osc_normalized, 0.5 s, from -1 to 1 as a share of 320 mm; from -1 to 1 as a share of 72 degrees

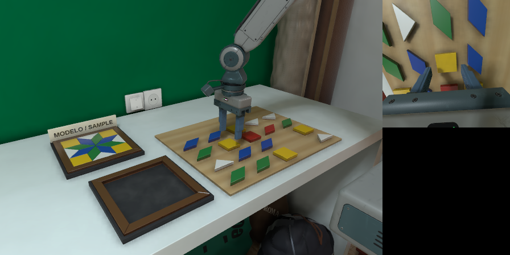R 556 95 62, 0 -1 -100, 100 -1 0, 59. Base. Camera 14 617 418, 74 -52 -42, -57 -82 0

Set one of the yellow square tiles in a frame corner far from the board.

[0.000, 0.004, -0.087, -0.001, 0.001, 0.011, -0.07, 0.000, 0.000, 0.000]
